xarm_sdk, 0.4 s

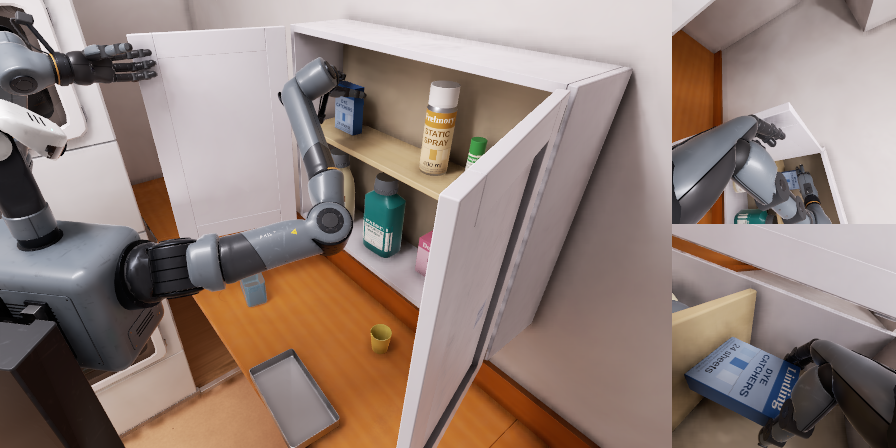R 676 -471 1602, 67 -67 -33, 71 71 1, 87, tips 17 -5 123, 28 99 125, 6 98 125, -13 40 67. L 424 -33 1732, 28 -95 15, -91 -21 36, 96, tips 17 13 122, 29 -106 123, 6 -107 125, -18 -107 121. Camera -439 -582 1910, 82 11 -56, 13 -99 0
right.set_servo_cartesian([675.8, -471.1, 1602.3, 178.1, 70.8, 133.1])
right.set_gripper_position(771)
right.move_thumb(17.0, -5.1, 123.3)
right.move_index(28.4, 99.3, 125.1)
right.move_middle(5.6, 97.7, 124.7)
right.move_ring(-13.1, 40.4, 66.9)
left.set_servo_cartesian([423.7, -32.9, 1731.8, 67.2, -66.7, 37.6])
left.set_gripper_position(850)
left.move_thumb(16.8, 12.6, 122.0)
left.move_index(29.1, -105.9, 123.5)
left.move_middle(5.6, -106.9, 124.6)
left.move_ring(-18.0, -107.0, 121.0)

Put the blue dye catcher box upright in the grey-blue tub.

right.set_servo_cartesian([675.9, -470.8, 1602.4, 178.2, 70.8, 133.2])
right.set_gripper_position(587)
right.move_thumb(17.3, 15.0, 125.8)
right.move_index(27.3, 87.4, 126.0)
right.move_middle(5.6, 88.7, 124.8)
right.move_ring(-13.2, 40.4, 62.2)
left.set_servo_cartesian([423.6, -32.6, 1731.9, 67.2, -66.7, 37.6])
